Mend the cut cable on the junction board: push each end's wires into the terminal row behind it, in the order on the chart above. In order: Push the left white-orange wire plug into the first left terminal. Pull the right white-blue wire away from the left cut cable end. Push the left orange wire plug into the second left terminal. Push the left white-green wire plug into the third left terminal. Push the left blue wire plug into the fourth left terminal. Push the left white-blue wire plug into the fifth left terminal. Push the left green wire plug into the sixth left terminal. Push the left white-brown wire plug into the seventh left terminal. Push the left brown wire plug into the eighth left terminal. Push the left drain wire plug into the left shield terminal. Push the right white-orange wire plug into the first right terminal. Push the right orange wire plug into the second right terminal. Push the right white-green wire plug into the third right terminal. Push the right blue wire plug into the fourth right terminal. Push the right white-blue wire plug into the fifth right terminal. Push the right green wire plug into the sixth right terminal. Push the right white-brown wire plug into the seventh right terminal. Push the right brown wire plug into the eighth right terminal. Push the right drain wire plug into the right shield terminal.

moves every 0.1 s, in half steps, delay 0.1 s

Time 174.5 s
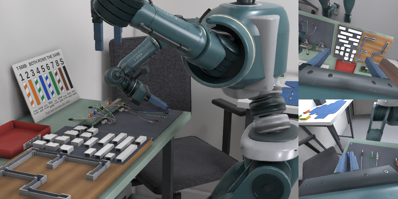C517 R517640682585553508510500400011e525572712 L472565586500600500466500406110e484528514

hold
R500502500
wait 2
R500502500500500500489
hold
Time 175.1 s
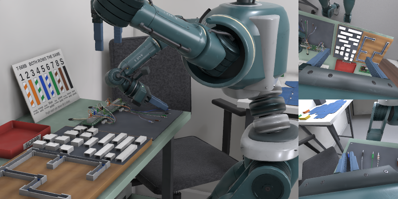C517 R518641682585553508510500400011e525573712 L472565586500600500466500406110e484528514

hold
hold
R498498501500498504500
R494488501499496512500
